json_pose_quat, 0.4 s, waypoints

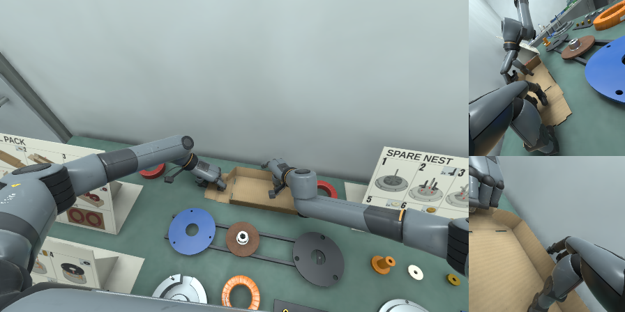R 569 -88 24, 16 6 -98, 90 39 17, 71, tips 16 -13 122, 29 104 124, 6 44 75, -13 40 67. L 516 132 3, 0 -13 -99, 7 99 -13, 25, tips 18 -17 108, 26 -73 109, 6 -44 75, -13 -40 67. Base. Head 6 52. Camera 120 10 718, 61 6 -79, 10 -99 0
{"right": {"position": [0.569, -0.088, 0.024], "rotation": [0.054, 0.548, 0.832, 0.069], "gripper": 0.071, "thumb": [0.016, -0.013, 0.122], "index": [0.029, 0.104, 0.124], "middle": [0.006, 0.044, 0.075], "ring": [-0.013, 0.040, 0.067]}, "left": {"position": [0.516, 0.132, 0.003], "rotation": [0.003, 0.034, 0.997, -0.065], "gripper": 0.025, "thumb": [0.018, -0.017, 0.108], "index": [0.026, -0.073, 0.109], "middle": [0.006, -0.044, 0.075], "ring": [-0.013, -0.040, 0.067]}, "base": [0.000, 0.000, 0.000], "head": [0.103, 0.908]}

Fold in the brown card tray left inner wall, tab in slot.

{"right": {"position": [0.570, -0.089, 0.015], "rotation": [0.059, 0.550, 0.829, 0.083], "gripper": 0.056, "thumb": [0.021, -0.004, 0.125], "index": [0.030, 0.106, 0.124], "ring": [-0.013, 0.040, 0.066]}, "left": {"position": [0.515, 0.124, -0.001], "rotation": [-0.001, 0.036, 0.997, -0.070], "gripper": 0.010, "thumb": [0.017, -0.021, 0.108], "middle": [0.006, -0.045, 0.075]}, "head": [0.101, 0.906]}
